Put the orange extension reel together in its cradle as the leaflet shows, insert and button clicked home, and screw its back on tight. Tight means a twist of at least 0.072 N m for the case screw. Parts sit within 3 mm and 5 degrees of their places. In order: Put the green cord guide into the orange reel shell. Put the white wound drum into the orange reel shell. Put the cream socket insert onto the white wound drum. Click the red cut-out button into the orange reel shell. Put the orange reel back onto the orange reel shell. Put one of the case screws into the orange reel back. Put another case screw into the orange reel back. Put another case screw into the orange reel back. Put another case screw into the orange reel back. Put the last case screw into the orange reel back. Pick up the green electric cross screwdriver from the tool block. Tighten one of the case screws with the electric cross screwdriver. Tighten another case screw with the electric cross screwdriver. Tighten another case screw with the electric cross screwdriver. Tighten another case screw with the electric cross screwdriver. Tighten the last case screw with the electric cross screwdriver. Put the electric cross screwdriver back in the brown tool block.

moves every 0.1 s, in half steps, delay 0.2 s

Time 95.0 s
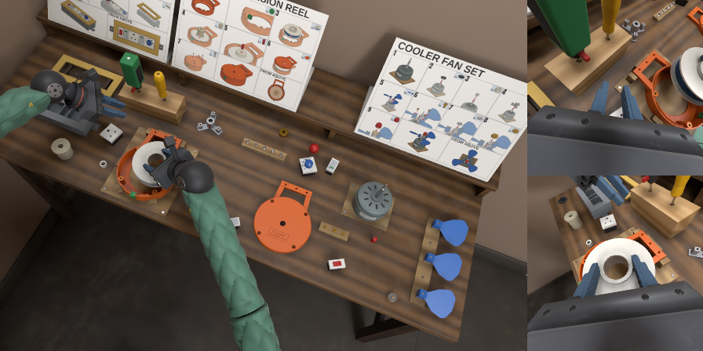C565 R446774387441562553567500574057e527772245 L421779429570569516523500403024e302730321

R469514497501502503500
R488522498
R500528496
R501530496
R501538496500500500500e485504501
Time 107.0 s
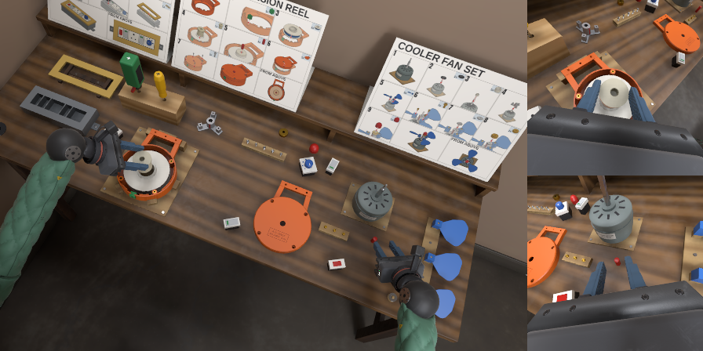C565 R609783333492562578600501510035e582755168 L442775387570567523531500405050e346786272

hold
R495512518 L496508500
R493526536501498498500 L494518500500502500500
R492540544 L494528500
R495542536 L496534499
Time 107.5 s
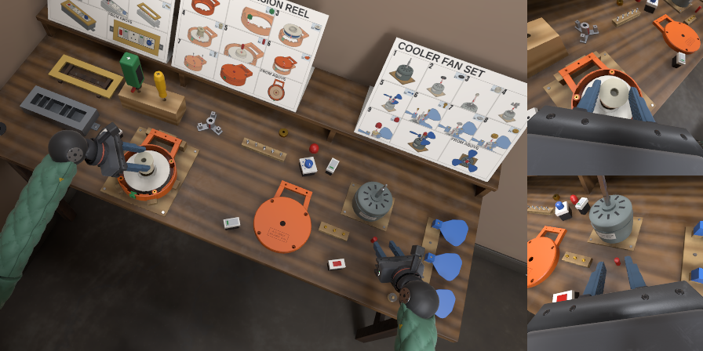C565 R608785336492562578599501510035e581757171 L442776387571567524531500405050e346786272

R495536519 L497540497e511508487
R497522507500500500466 L497540497501500498500
R498510499 L498532499
L498524499
L498516499
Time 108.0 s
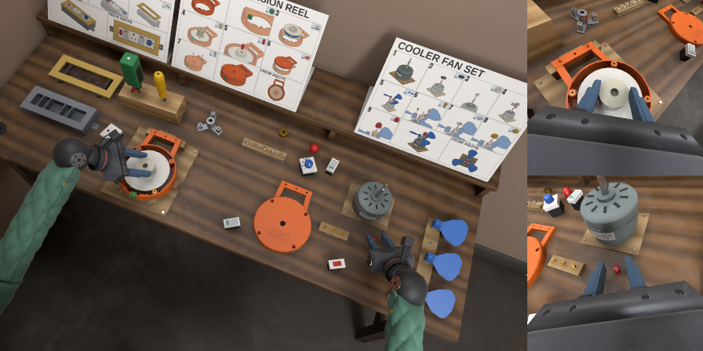C565 R608795342491562578599500511020e578760177 L442786387571566523530500405050e346787268

L496518499
hold
hold
L498508499
L498500499
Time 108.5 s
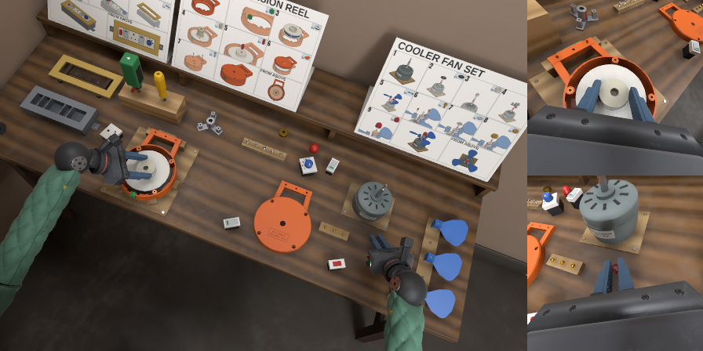C565 R608795342491562578599500511011e578760177 L442788387572565523530501405050e346787267

L498492499
L498486499
hold
hold
hold
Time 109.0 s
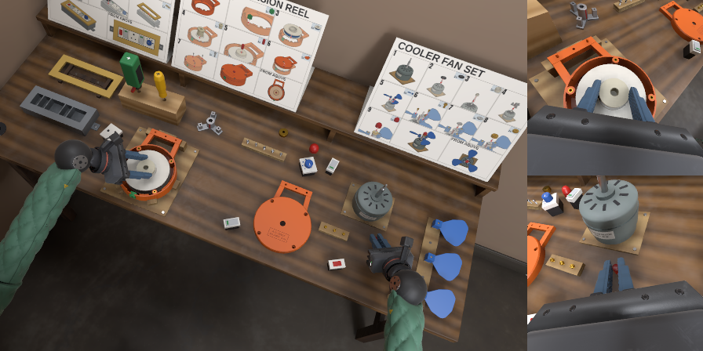C565 R608795342491562578599500511011e579760177 L442787388571567523531500405050e345787269

hold
hold
R496470499 L498500499
R494442500 L498506499500500500519
R479412505501498498500 Le513502501
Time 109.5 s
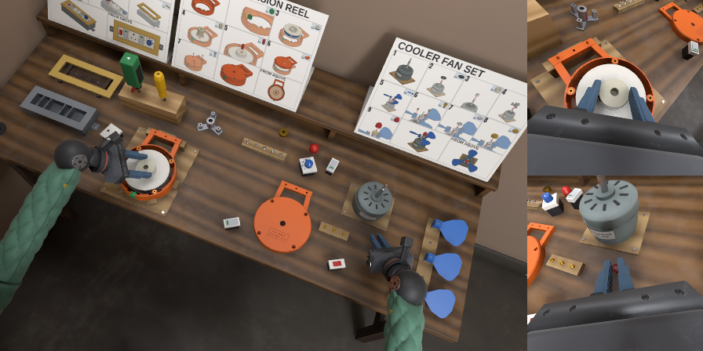C565 R607794342491562578599500511011e579759177 L442787387571567523531500405050e345787269

R455408511500494500500 L496496499
R424422520500490500500e502500529 L497474497
R402452527500486500500e488512536 L496448499
R385476531500484500500 L498418499
R383490532500482500500 L496400500e504486545
